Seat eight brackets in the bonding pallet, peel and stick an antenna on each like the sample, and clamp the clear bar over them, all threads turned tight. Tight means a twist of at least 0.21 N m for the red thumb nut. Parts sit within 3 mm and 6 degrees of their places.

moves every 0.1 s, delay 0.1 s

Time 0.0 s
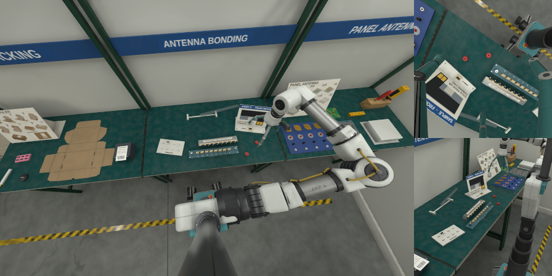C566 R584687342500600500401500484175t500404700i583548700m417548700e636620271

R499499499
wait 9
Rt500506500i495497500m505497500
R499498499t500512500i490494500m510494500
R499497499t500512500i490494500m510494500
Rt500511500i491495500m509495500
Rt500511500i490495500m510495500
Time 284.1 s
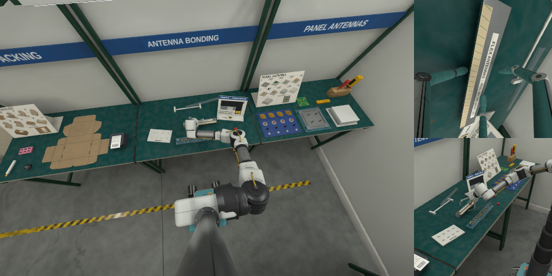C566 R479780417510582557514443581074t500457699i538522699m463522699e551698336

hold
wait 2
R500498500
R501496502t500497500
R503496505
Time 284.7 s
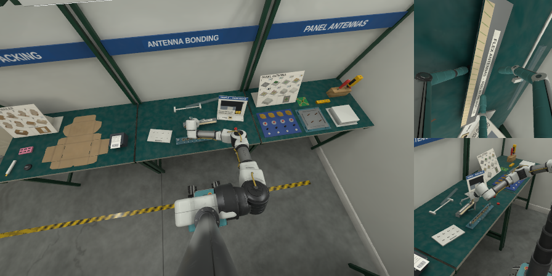C566 R480780417510582557514443581074t500456700i538522699m463522699e552698336

R504496507
R504498508t500501500
R503499507
R502501504
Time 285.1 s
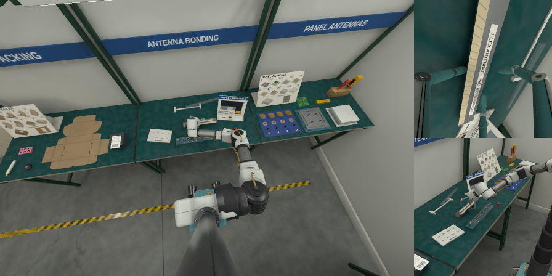C566 R481779419510582557514443581075t500455700i538522699m463522699e552698336

R500502501
R499501497t500502499
R498501495
R498501493t500501500
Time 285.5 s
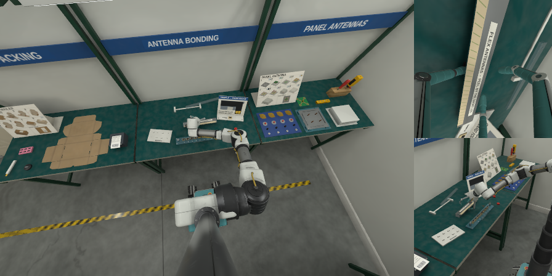C566 R482780420510582556514443581074t500456699i538522699m463522699e552698336

R497500492
R497499490
R497499490
R498499489
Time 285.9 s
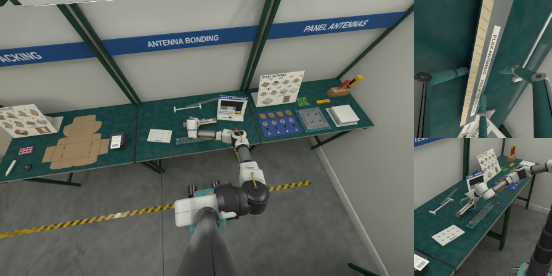C566 R481780418510582557514443581073t500458699i538522699m463522699e552699335

R499499490t500498500
R499499489
R499499490
hold
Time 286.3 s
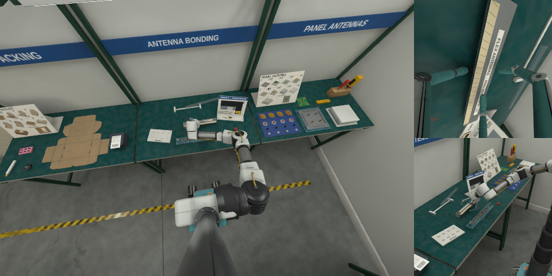C566 R481780415510582557514442581074t500457699i538522699m463522699e554699335

hold
R499499497t500498501
R499499498
hold
Rt500497500
R499499499500499500500t500496500
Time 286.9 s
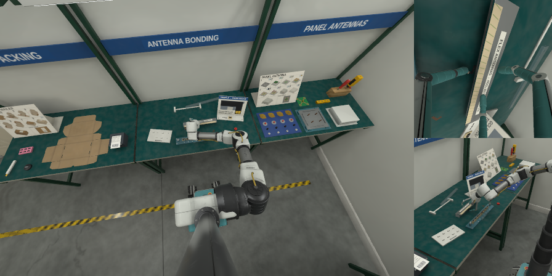C566 R481780413510582557514442581073t500457700i538522699m463522699e554700335

R500496498498494500500e508493503
R500493498497487500500e517488505
R501492498496478500500e529484505
R502493498496470500500t500501500e536482505
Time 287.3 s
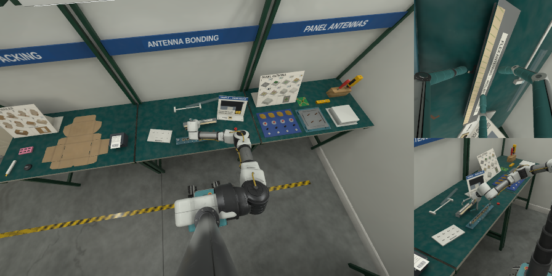C566 R480780413506583556507444583076t500454700i538522699m463522699e556698335

R502495499496465500500
R502496499498462500500t500502499
R502497499499461501500
R501498499500460501500t500501500
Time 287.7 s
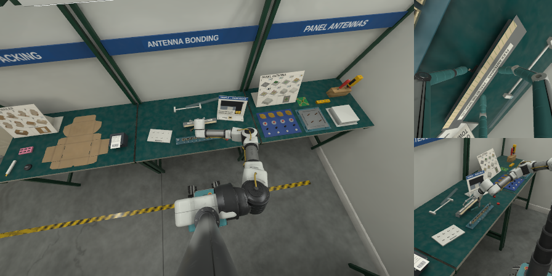C566 R480778413486585551477447582075t500456699i538522699m463522699e567693336

R501499499501460501500e527476502
R500498500501460501500
R500499501501460501500
R500499502501461501500
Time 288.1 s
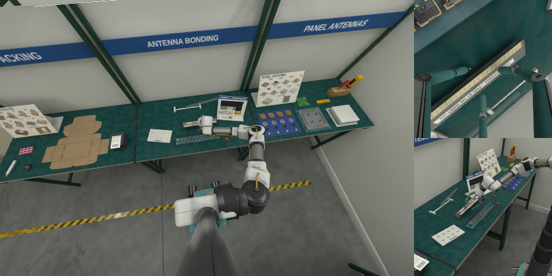C566 R478779412465585541445447564074t500456700i538522699m463522699e576686337

R500499503501462501500
R500499503501465501500
R499499503501467502500
R498501502501470503500
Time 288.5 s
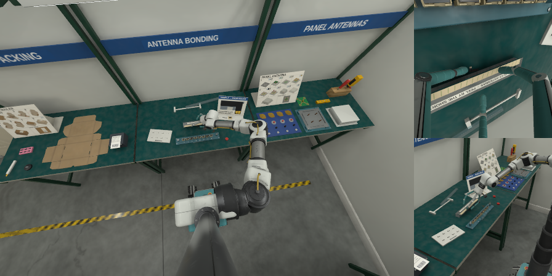C566 R478779412451584524425445537074t500456700i538522699m463522699e576677340

R496502500501476503500
R495503498
R493503497500492501500
R491501496
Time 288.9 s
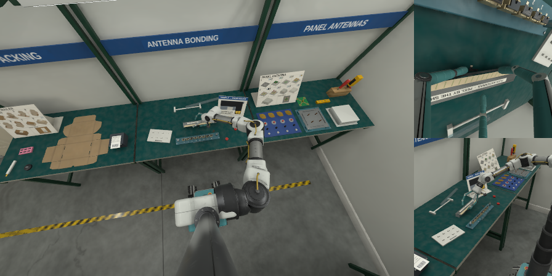C566 R477780412444582512420443518074t500456700i538522699m463522699e571678341

R489500496
R489500496
R489500496t500499500
R488500496
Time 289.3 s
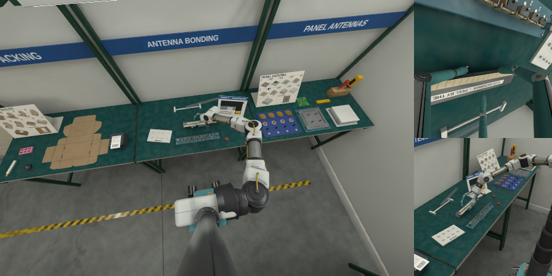C566 R474780412444582511420443517074t500456699i538522699m463522699e569679341

R486501496
R484501495
R483502494t500503500
R481503494t500506500
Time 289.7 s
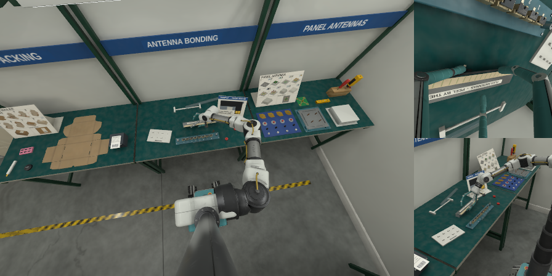C566 R471780412445583512419444517078t500451699i538522699m463522699e566678342

R480503493t500508501e491504501
R478503493t500510501
R479504493t500513501
R480505493t500516501
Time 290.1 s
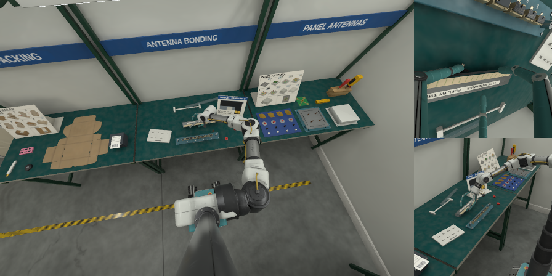C565 R468779412447584512417446517081t500446699i538522699m463522699e562677343

Rt500519500
Rt500521500
Rt500524500
Rt500525500
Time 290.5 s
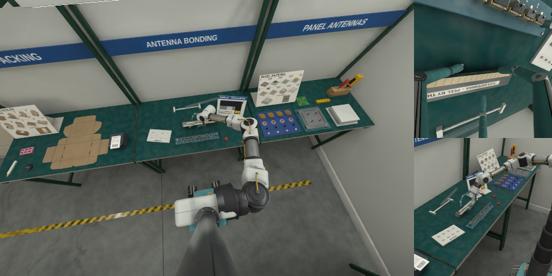C565 R468779412449585512417447517081t500446699i538522699m463522699e560676344

Rt500526499
Rt500525499
Rt500525499
Rt500525499
hold
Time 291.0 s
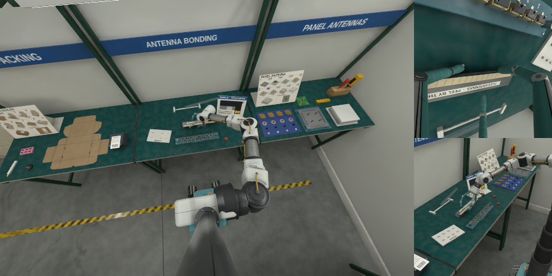C565 R468779412449585512416448517080t500448699i538522699m463522699e559676344

Rt500507499
Rt500489501
Rt500487501
Rt500491500
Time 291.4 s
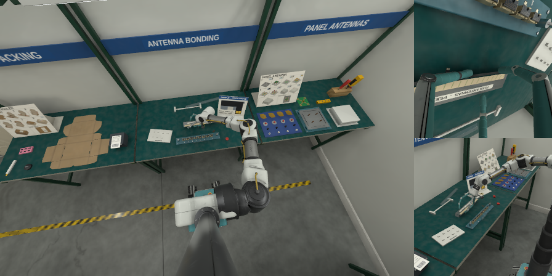C566 R466781410445583511419444517068t500466699i538522699m462522699e563678342

Rt500496500
R501497498t500496500
R502494497
R504492498500505499500t500496500
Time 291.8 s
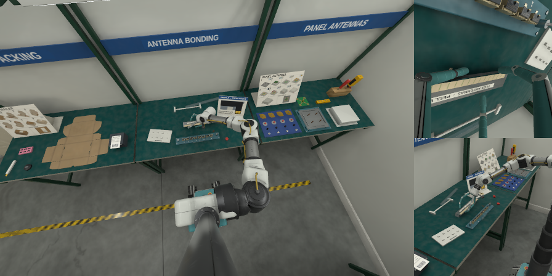C566 R466780410444582511420443517073t500458699i538522699m462522699e564678342

R507492499500512498500
R510493499499520497500t500500501e514486500
R512496499499527497500t500501500e519496496
R513497499500531499500
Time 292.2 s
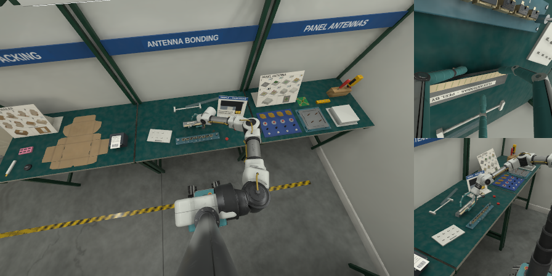C566 R468779410447583516421444525075t500455699i538522699m462522699e567675343

R513498499501534500500t500501500
R512498500502535502500
R511497502502535502500
R511498504502533503500
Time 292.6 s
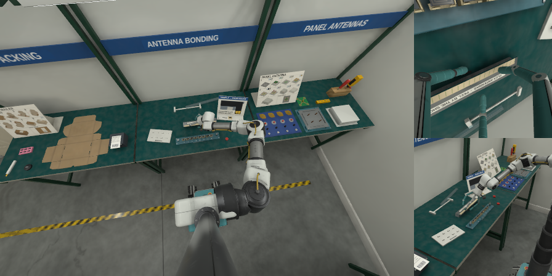C566 R473779411457584533433446550074t500456700i538522699m462522699e573679340

R510498506502530502500
R509499506501528501500
R508500506501526500500e490516496
R507501506501526500500e487514497
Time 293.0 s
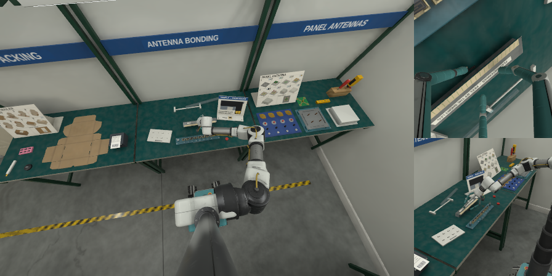C566 R478778414469583546454444569074t500456700i538522699m462522699e575688336

R508501506502525500500e486514498
R506501504502521501500
R504500502
hold
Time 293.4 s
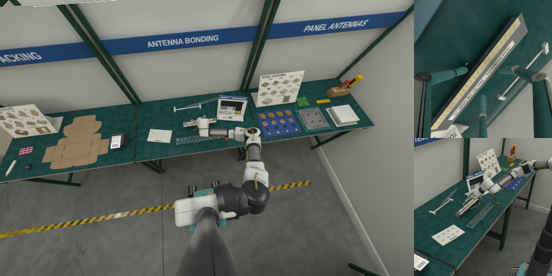C566 R481779417482582554474443578074t500456700i538522699m462522699e571692336

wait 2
R499499499
hold
R499500499500500499500
R498501499
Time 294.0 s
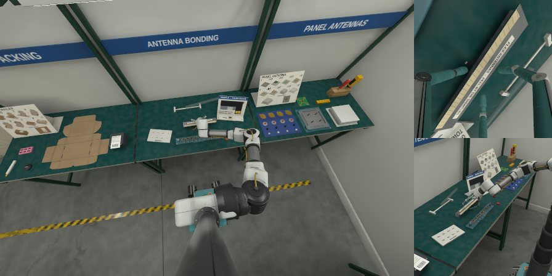C566 R482779417484582555479442579074t500456700i538522699m462522699e570693335

R498502499
hold
R499500499
hold
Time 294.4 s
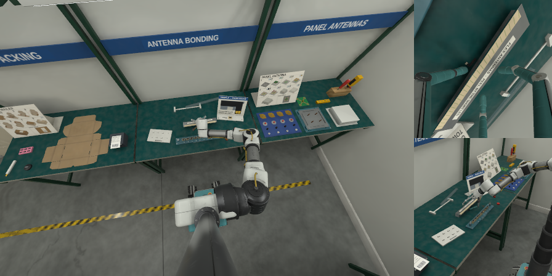C566 R482780417485582555478443579074t500456700i538522699m462522699e570694335

hold
R499499499
R499500499
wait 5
R499500499
Rt500499500
hold
hold
R499500499t500498500
R499501499
hold
hold
R498500499t500497500
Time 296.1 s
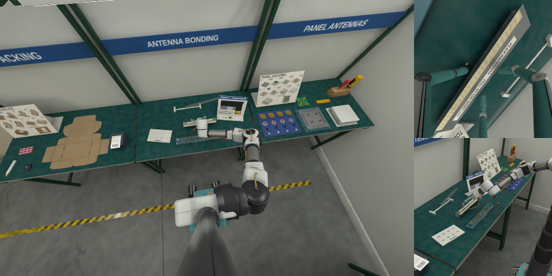C566 R482780418485582555478443579073t500458699i538522699m462522699e569694336

R497500499
R496500499
R496500498t500496501
hold
Rt500496501
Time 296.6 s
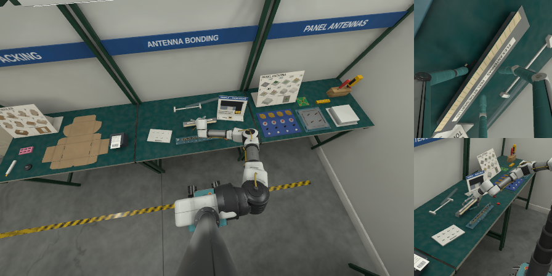C566 R481780418485582555478443579074t500457699i538522699m462522699e568694336

R498501499
hold
Rt500495500
hold
Rt500495501
R498501498
R497501498t500495501
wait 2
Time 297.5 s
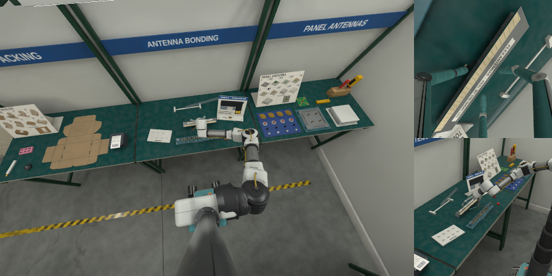C566 R480780418485582555478443579074t500457700i538522699m462522699e568694336

hold
R497501499t500494500
R496501498
hold
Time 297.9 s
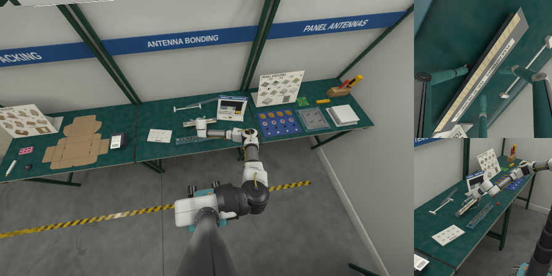C566 R480780418485582555478443579074t500456699i538522699m462522699e567694336

Rt500494501
hold
hold
hold
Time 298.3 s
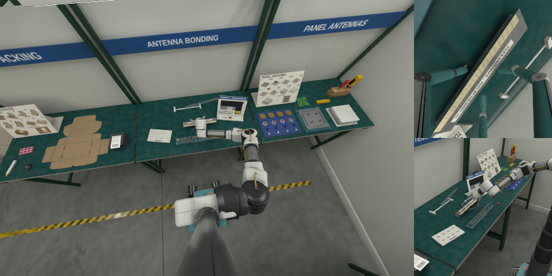C566 R480780417485582555478443579075t500456700i538522699m462522699e567694336

R499501499
R499500499
R499499499t500495501
R499498499
hold
Rt500496500
Rt500497500
hold
Rt500498500
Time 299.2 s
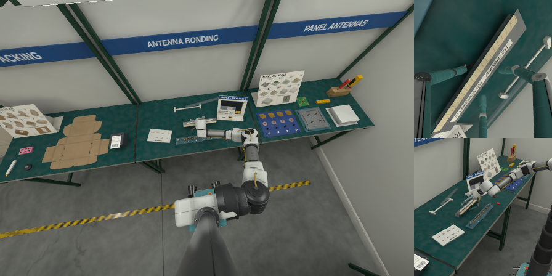C566 R480780417485582555478443579076t500454700i538522699m462522699e568694336

hold
Rt500499499
hold
R500498499
R500497499t500500501
R499496499
R499496499t500502500
hold
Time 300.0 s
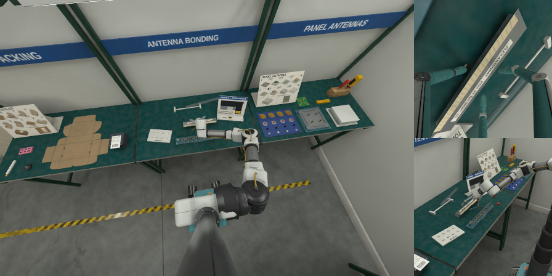C566 R480779417485582555478443579076t500454700i538522699m462522699e568694336

hold
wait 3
R501500499
R502501499
R502503499
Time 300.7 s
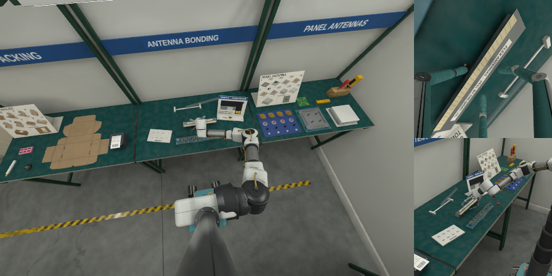C566 R480779417485582555478443579075t500456699i538522699m462522699e568694336

R501503499
R499503499
R497502499
R496501498
